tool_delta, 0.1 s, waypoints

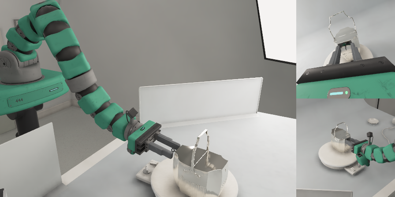R 67 376 586, 82 14 -56, -58 11 -81, 32. Camera 520, 0 35 94, 100 1 0

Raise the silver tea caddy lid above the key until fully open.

R500498500495480494500
